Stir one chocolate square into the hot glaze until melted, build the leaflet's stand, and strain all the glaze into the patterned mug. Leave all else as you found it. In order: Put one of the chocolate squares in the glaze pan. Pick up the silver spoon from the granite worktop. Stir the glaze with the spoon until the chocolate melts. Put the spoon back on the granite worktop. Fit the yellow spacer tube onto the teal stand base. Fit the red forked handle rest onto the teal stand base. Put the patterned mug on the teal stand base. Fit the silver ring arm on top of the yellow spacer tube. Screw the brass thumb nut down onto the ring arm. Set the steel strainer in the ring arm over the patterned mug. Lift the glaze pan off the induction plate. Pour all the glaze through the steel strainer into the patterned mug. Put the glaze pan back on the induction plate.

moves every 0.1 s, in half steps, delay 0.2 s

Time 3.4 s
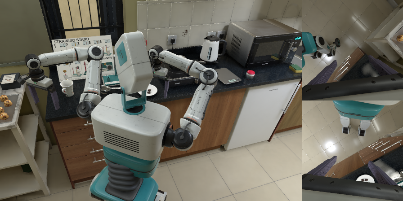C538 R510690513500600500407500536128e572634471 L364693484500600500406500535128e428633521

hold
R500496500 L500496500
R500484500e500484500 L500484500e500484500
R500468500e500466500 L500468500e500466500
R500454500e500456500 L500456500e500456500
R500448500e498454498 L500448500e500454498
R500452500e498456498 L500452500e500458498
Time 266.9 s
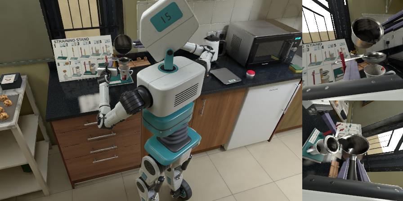C538 R473664630417534545492414550026e600663599 L433691614505497600600500495000e443714475

L502500498490500501500
L500500498496500501500
hold
hold
L502498500
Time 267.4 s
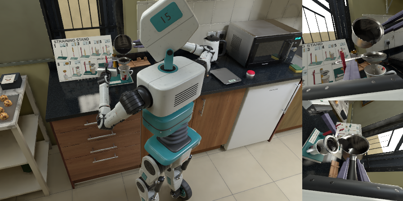C538 R473664630417534545492414550026e600663599 L433691613504500600600500496000e444714475

hold
L500496500
R500496500503498504500 L500492500
L500496500
L502506498
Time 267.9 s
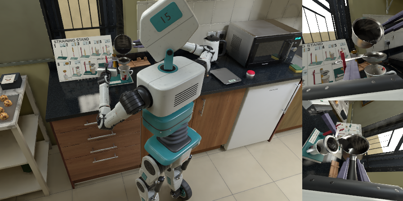C538 R473664630417533545492414550026e600663599 L433691613504500600600500496000e444714475

L502506498
L500494500
L500492500
L500502500
hold
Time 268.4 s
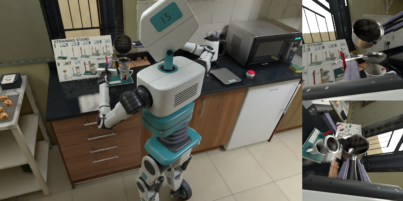C538 R473664630417533545492413549026e601663599 L433690613504500600600500496000e444714476

L500496498
R500496498
L502502500
L502504500
R500496500502498502500 L500496500
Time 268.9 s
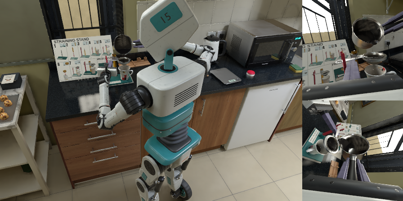C538 R473664630417533545492413549026e601663599 L433691613504500600600500496000e444714476

hold
L500502498
L502504498
L502496500
L500494500
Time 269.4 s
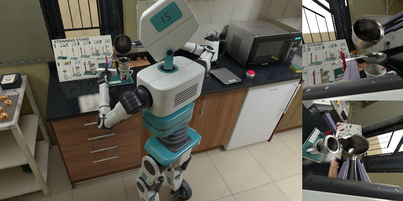C538 R472664630417533544491413548026e601663599 L433691613504500600600500496000e444714475

R500496500501500504500 L500504500
L500504500
L500494498
L500492498
L502504500
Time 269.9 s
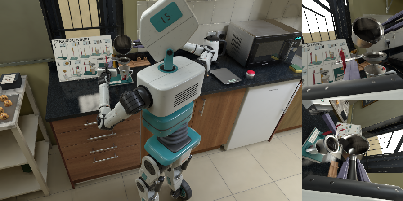C538 R472664630416533544491413548026e601663599 L433691613504500600600500496000e444714475

R500496498 L502504500
L500494500
L500492498
R500496500503498504500 L500504498
L500506500
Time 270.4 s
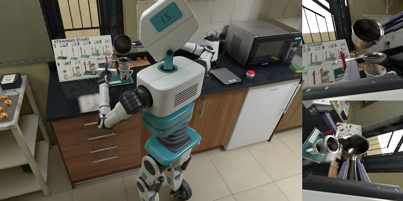C538 R472664630417533544491413548026e601663599 L433690613504500600600500496000e444714476

L500494500
L502492500
L502504498
R500496498 L500506500
L500494500
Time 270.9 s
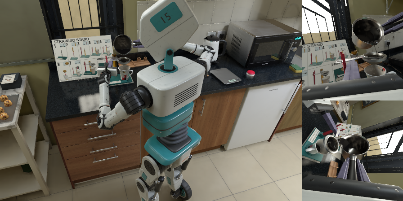C538 R472664630416532544491412547026e601663599 L433691613504500600600500496000e444714475

L500492500
L500504498
L500506498
L500494500
L502492500
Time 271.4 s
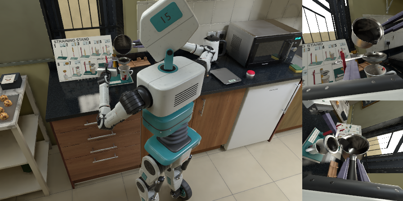C538 R472664630416532544491412547026e601663599 L433692613504500600600500496000e444714476

R500494500 L502502500
hold
R500496500503500504500 L500496498
hold
R500496498500498502500 L500502500
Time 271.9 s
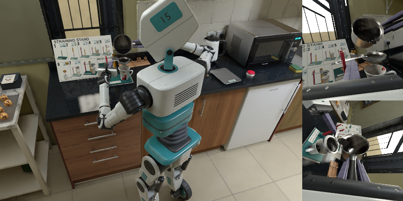C538 R472664630416532544491412547026e601664599 L433691613504500600600500496000e444714476

L500504500
L500494498
hold
L502500500
L502506500
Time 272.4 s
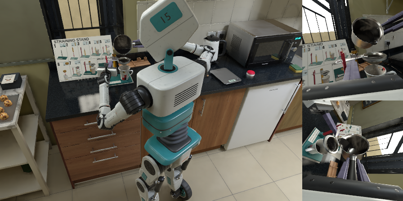C538 R472664630416532543491412547026e601663599 L433690613504500600600500496000e444714476

hold
hold
hold
hold
hold
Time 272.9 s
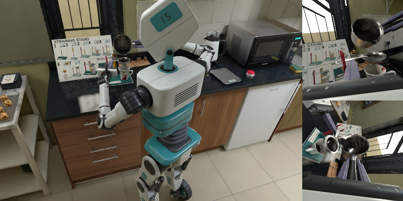C538 R472664630416532543491412547026e601663599 L433691613504500600600500496000e444714475

hold
hold
hold
hold
hold
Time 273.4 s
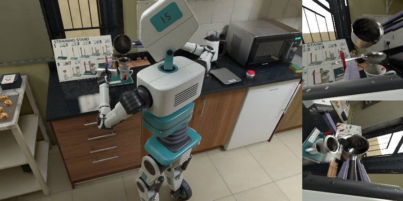C538 R472664630416532543491412547026e601663599 L433691613504500600600500496000e444714475

hold
hold
hold
hold
L500496502508500501500
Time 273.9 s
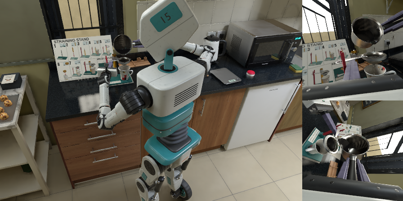C538 R472664630416532543491412547026e601663599 L433691613504500600600500496000e444714475

L502496502512500500500
L502500498494500501500
L499504496478500501500
L500500498496500499500
L500496502518500499500
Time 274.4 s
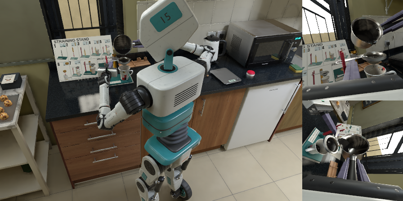C538 R472664630416532543491412547026e601663599 L433691613504501600600501496000e444714475

L500502500504500499500
R500496500503500504500 L499502496484500500500
R502496500 L502498498496500501500
L500494502518500499500
L498502500504500499500
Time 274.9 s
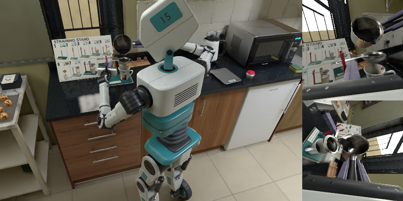C538 R472664630416531544491412546026e601664599 L433691613505502600600500495000e445714476

L497502496482500501500
L502498498496500501500
L500494502518500499500
L498502500504500499500
L497502496482498501500
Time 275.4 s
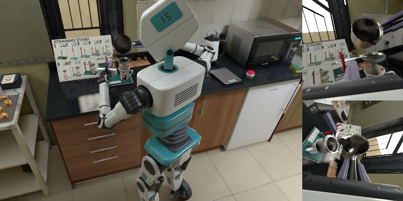C538 R472664630416531544491412546026e601664599 L434691613505500600600500495000e444714476

L502498498496498501500
L502496502518500499500
L498504500504500499500
L497502496482500501500
L502498498496500501500
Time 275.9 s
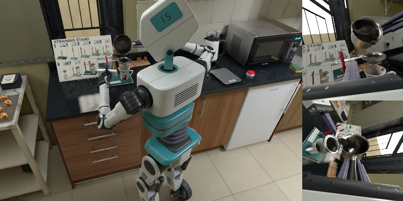C538 R472664630416531544491412546026e601664599 L433691613505497600600500495000e444714475

L500496502518500499500
L498504500504500499500
L497502496484498500500
L502496498496500501500
L502496502518500499500
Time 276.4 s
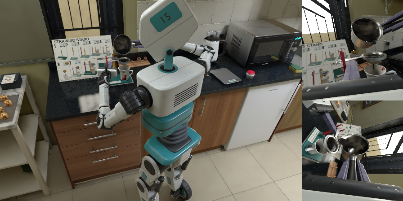C538 R472664630416531544491412546026e601664599 L433691613505501600600500495000e444714475

L498502500504500499500
L497504496482500501500
L500496498496500501500
L500494502518500499500
L500502500504500499500
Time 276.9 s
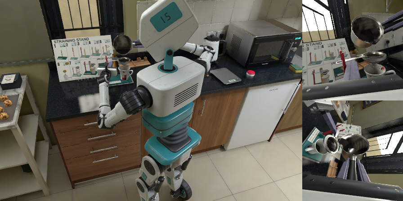C538 R472664630416531544491412546026e601664599 L433691613505503600600500495000e444714476

R500496498502498502500 L497502496482498501500
L502498498496498501500
R502496500501500504500 L500496500518500499500
L498504498504500499500
L497502496482500501500
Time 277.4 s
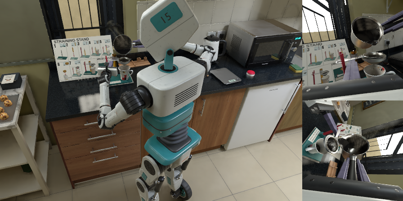C538 R472664630415531543490411545026e601663599 L434691613504500600600500496000e445714476

L502498500496500501500
L500494502518500499500
L498502500504500499500
L497502496484498500500
L502498498496500501500
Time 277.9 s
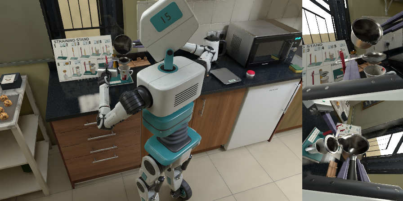C538 R472664630415531543491411545026e602664599 L433691613505497600600500495000e444714475

L502496502518500499500
L498502500504500499500
L497504496482500501500
L502496498496500501500
L502494502520500499500
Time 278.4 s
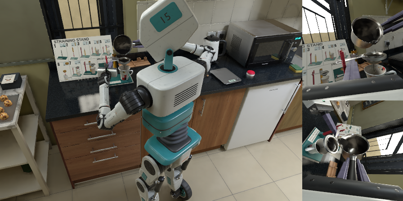C538 R472664630415531543491411545026e602664599 L433691613505501600600500495000e444714475

L498502500512498500500
L495502497494498501500
L500500498490500499500
hold
hold
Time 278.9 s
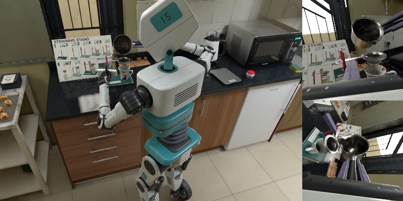C538 R472664630415531543491411545026e602664599 L433691613504499600600500496000e444714475

hold
hold
L502496500508500501500
L502496500514500500500
L502502498496500501500
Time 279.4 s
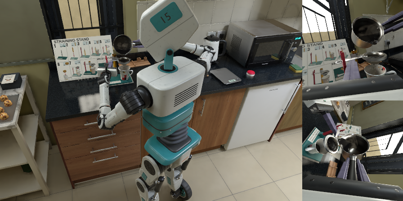C538 R472664630415531543491411545026e602664599 L433691613504498600600500496000e444714475

L500504498478500501500
L500498500496500501500
L500494500518500499500
L498502498504500499500
L497502496482500501500
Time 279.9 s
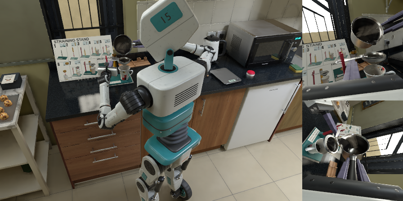C538 R472664630415531543491411545026e602664599 L433691613504497600600500496000e444714475

L502498500496500501500
L502496502518500499500
R500496500502500502500 L498502498504500499500
R500496500 L497502496482498501500
L502498500496500501500
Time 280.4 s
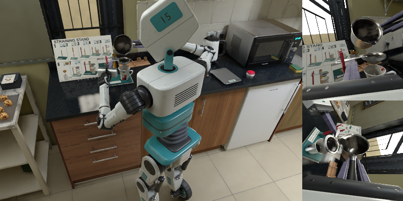C538 R472664630415531543491411545026e602664599 L433691613505497600600500495000e444714475

L500496502518500499500
L496502499504500499500
L497504496482500501500
L502496500496500501500
L502494502518500499500
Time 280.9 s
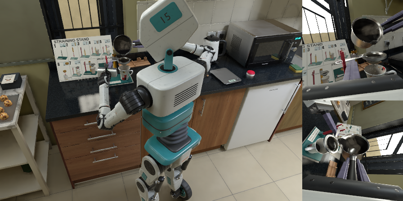C538 R472664630415531544490411544026e601664599 L433691613505503600600500495000e444714476

L498502498504498499500
L497504496484498500500
L502498500498500500500
L502494502518500499500
L498502498502500500500
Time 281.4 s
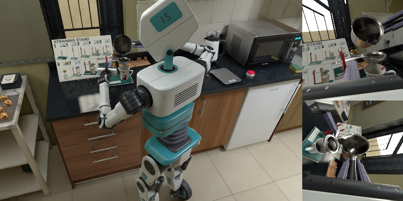C538 R472664630415531544490411545026e601664599 L434691613505501600600501495000e445714476

L497504496482500501500
L502496498498500500500
L502494502518500499500
L498502500502500500500
L497502496482500501500
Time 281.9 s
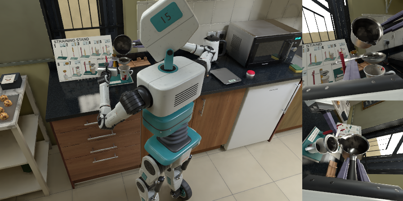C538 R472664630415531544490411545026e601664599 L434691613505499600600500495000e445714476

L500498498498500500500
L500496502518500499500
L498502500504498499500
L499502496482498501500
L502498498496500501500
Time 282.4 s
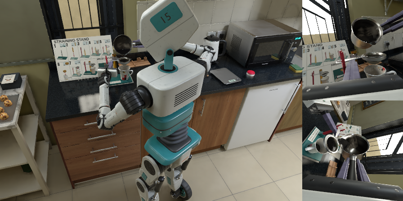C538 R472664630415531543490411545026e601664599 L433691613504498600600500496000e445714475

R500496498501498504500 L500496502518500499500
L498502500504500499500
L497502496482500501500
L502496498496500501500
L500496500518500499500
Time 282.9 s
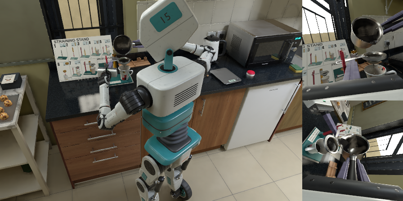C538 R472664630415531543490411544026e602664599 L433691613505501600600500495000e445714475

R500496500 L498504500504500499500
L498504498482498501500
L502496498496500501500
L500494500518500499500
L498502498504500499500
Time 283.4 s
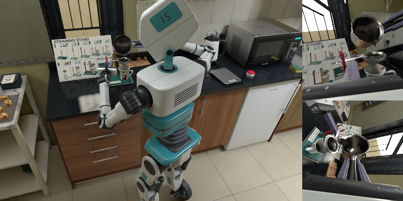C538 R472664630415531543490411544026e602664599 L433691613504504600600501496000e445714477

L500504498482500501500
L502498500498500500500
L500496502520500499500
L496502499512498498500
L495500497494498499500
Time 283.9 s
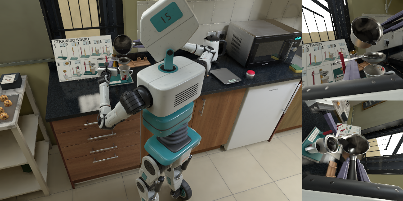C538 R472664630415530543490411544026e602664599 L434691613505497600600501495000e444714475

L502500498490500499500
hold
hold
hold
hold
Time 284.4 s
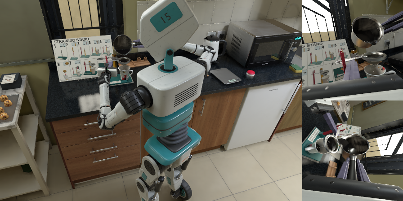C538 R472664630415531543490411544026e602664599 L433691613504500600600500496000e445715476

L500496500508500501500
L500496500512500500500
L502500500496500501500
L502504498480500501500
L502498498496500501500
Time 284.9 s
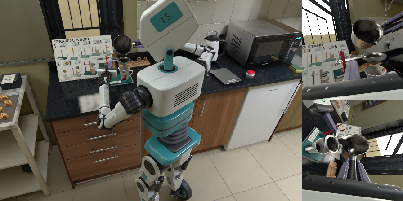C538 R472664630415531543490411544026e602664599 L433691613504496600600500496000e444714475

L500496500518500499500
L498502500504500499500
L498502498482500501500
L502496500496500501500
L500496500518500499500
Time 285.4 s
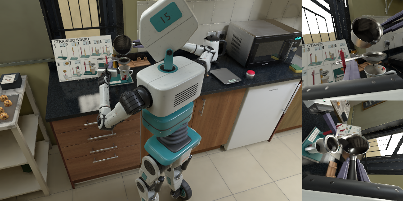C538 R472664630415531543490411544026e602664599 L433691613505501600600500495000e445714475

L498502498504500499500
L497502496482498501500
R502496500503500504500 L502498500496498501500
L500496502518500499500
R500496498 L498502498504500499500
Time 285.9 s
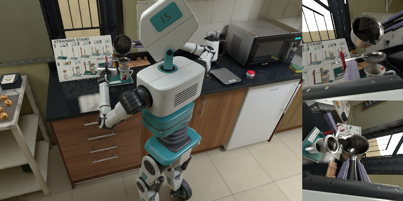C538 R472664630415530543490411544026e602664599 L433691613504503600600500496000e445714476

L497502496482500501500
L502498500496500501500
L500496502518500499500
L498502498504500499500
L497502496482500501500
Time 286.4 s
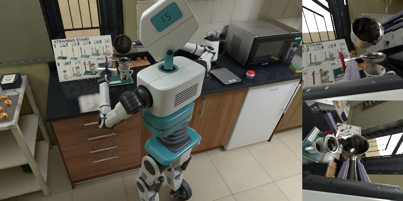C538 R472664630415530543491410544026e602664599 L433691613505497600600500495000e444714475

L502498500496500501500
L500496502518500499500
L498502498504498499500
L497502496484498500500
L502498498498500500500
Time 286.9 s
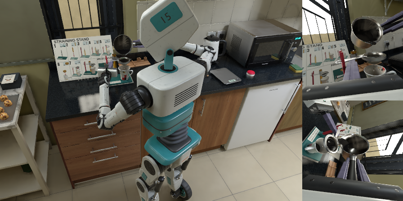C538 R472664630415530543491410544026e602664599 L433691613504499600600500496000e444714475

L500496502518500499500
L498502500502500500500
L499502496482500501500
L502496498496500501500
L500496502518500499500
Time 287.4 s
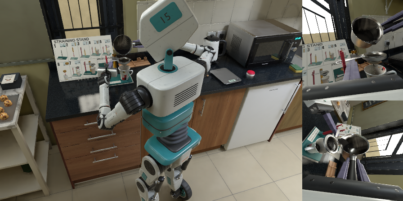C538 R472664630415530543491410544026e602664599 L433691613505501600600500495000e444714475

L498502500504500499500
L497502496482498501500
L502496498496500501500
L500496502518500499500
L498502498504500499500
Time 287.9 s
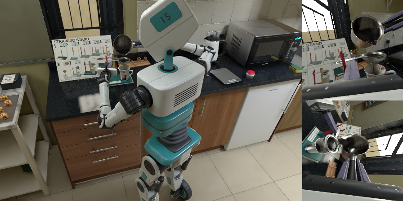C538 R472664630415530543491410544026e602664599 L433691613504504600600501496000e445714476

L499504496484500500500
L502498500498500500500
L500496502518500499500
L498502498502500500500
L497502496482498501500
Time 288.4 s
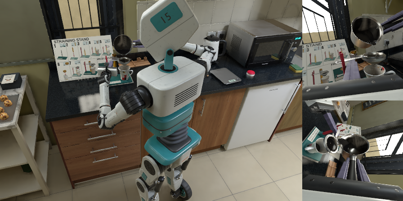C538 R472664630415530543491410544026e602664599 L434691613505499600600500495000e445714476

L500496500496498501500
L500496502518500499500
L498502498504500499500
L497502496482500501500
L502496500496500501500
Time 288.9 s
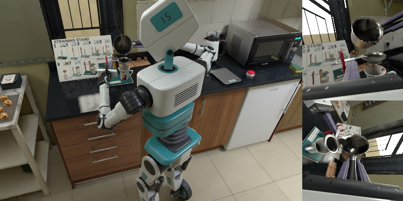C538 R472664630415530543491410544026e602664599 L433691613504499600600500496000e444714475

L502496502520500499500
L498502498512500498500
L495500497494498499500
L500500498
L500500500496500501500
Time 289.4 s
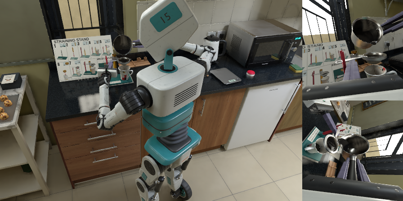C538 R472664630415530543491410544026e602664599 L433691613504497600600500496000e444714475

hold
L500498498
hold
hold
L502498502508500499500
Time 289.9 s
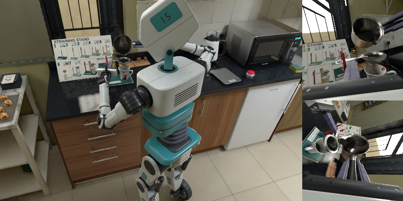C538 R472664630415530543491410544026e602664599 L433691613504500600600500496000e445714476

L502496502514500500500
L502500500498500500500
L499504496478500501500
L500500498490500499500
L500494502518500499500
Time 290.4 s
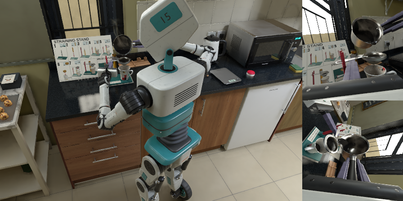C538 R472664630415530543491410544026e602664599 L433691613504500600600500496000e444714475

L498500500510500501500
L497504496484498500500
L502498498492500499500
L502494500516500500500
L498500500508500501500
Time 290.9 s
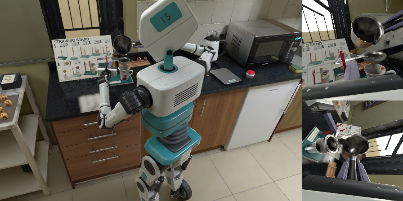C538 R472664630415530543491410544026e602664599 L434691613504502600600500496000e445714476

L497504496484500500500
L502498498492500499500
L502494502516500500500
L498500500508500501500
R498496500502500502500 L495504497484498500500
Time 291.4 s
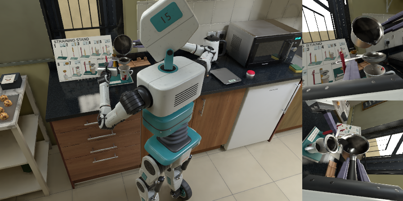C538 R472664630415530543491410544026e602664599 L434691613505500600600500495000e445714476

L502500498492500499500
R502496498 L502494502516500500500
L498500500508500501500
L497504496484500500500
L502498498492500499500
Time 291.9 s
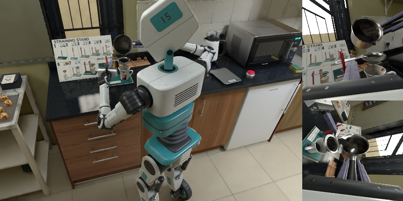C538 R472664630415530543490410543026e602664599 L433691613504497600600500496000e444714475

L502494502516500500500
L498500500508500501500
L497504496484498500500
L502498498492500499500
L502494502516500500500
